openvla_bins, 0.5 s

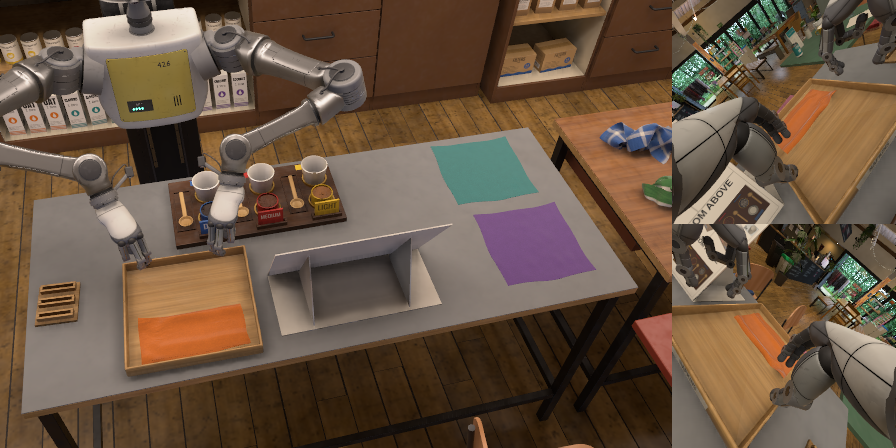R -483 77 1626, 3 74 68, 62 52 -59, 44, tips 14 21 134, 26 81 136, 7 81 135, -11 44 71. L -283 44 1664, -5 75 66, 15 -64 75, 44, tips 14 -20 134, 25 -81 136, 7 -81 135, -11 -43 71. Base. Camera 2231, 3 -67 -74

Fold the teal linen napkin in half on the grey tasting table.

121 96 155 139 88 98 109 128 128 128 128 128 128 128 128 128 128 128 128 118 94 157 141 162 160 109 128 128 128 128 128 128 128 128 128 128 128 128 128 128 128
